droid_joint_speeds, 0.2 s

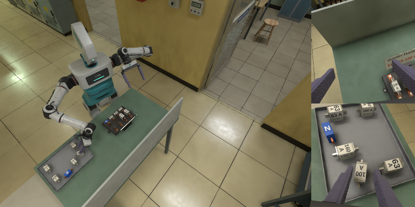R joints 100 43 -114 82 -102 101 140, 501 -423 85, -12 -55 -83, -98 21 1, 46. L joints 116 50 -66 123 -89 106 71, 433 201 372, 61 0 -79, 0 -100 0, 128. Torso joints 398. Base. Camera 1267 -316 1358, -46 40 -79, 64 77 2

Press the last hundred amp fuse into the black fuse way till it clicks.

[-0.01, 0.01, 0.00, -0.02, 0.00, -0.02, -0.02, 0.64, 0.00, 0.00, 0.00, 0.00, 0.00, 0.00, 0.00, 0.00, 0.000, 0.000, 0.000, 0.00]
